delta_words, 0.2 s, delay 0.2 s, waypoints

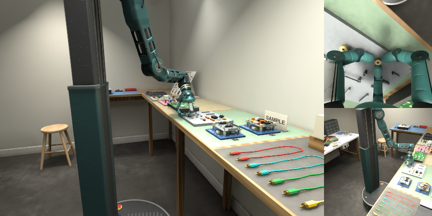R 142 280 1082, 0 100 1, -34 -1 94, 18, tips 0 -17 136, 15 9 136, -15 9 136. Base. Camera 277, 0 20 98, 100 2 0

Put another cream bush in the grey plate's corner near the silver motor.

R down 1 tipaway 0 close 18t500505499i494497500m505497500 B500500500
